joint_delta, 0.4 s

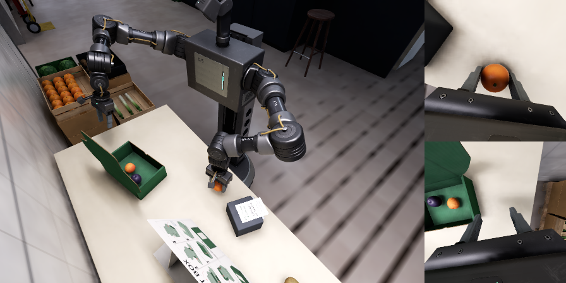R joints 115 33 -113 97 -70 6 -30, 608 -257 185, 27 2 -96, 7 -100 0, 61. L joints 102 46 -121 120 -66 -5 -14, 443 316 25, 3 1 -100, 8 -100 0, 57. Torso joints 695. Base. Camera 849 628 921, -50 -43 -75, -66 75 1

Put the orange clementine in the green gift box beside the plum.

R500502500501500499500500 L541505516525472537522498 B500500500
